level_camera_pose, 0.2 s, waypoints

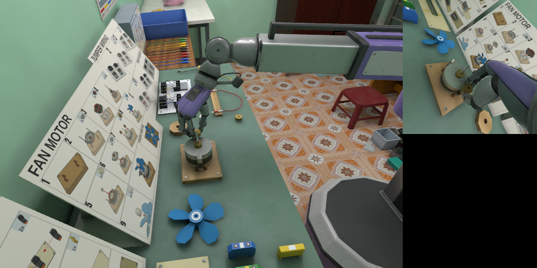R -46 453 538, 1 100 0, -76 1 -66, 18, tips 13 31 122, 24 64 123, 6 64 122, -9 31 78, -18 32 69. Base. Camera 538, -4 65 76, 100 7 0
R489613385501600500424501434018t500500500i500500500m500500500r500500500l500500500 B500500500

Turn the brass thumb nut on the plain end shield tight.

R489613384500600500402500478002t504515495i498491498m500495498r500499496l502499497
